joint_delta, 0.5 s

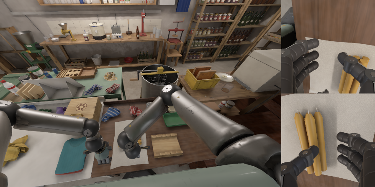R joints 76 -5 -124 111 -72 -38 29, 313 17 82, 26 0 -97, -96 -1 -26, 31, tips 0 -25 145, 23 24 147, 0 24 147, -23 24 147. L joints 80 41 -124 130 -61 -30 -7, 288 193 105, -2 0 -100, 100 -1 -2, 32, tips 0 26 144, 23 -24 147, 0 -24 147, -23 -24 147. Torso joints 889. Base. Camera 135 -6 816, 68 -8 -73, -11 -99 0

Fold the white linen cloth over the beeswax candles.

R477609528545546587399499t500500500i500499500m500500500r500500500 L441400508474490465586501t500500501i500500500m500500500r500500500 B500500500
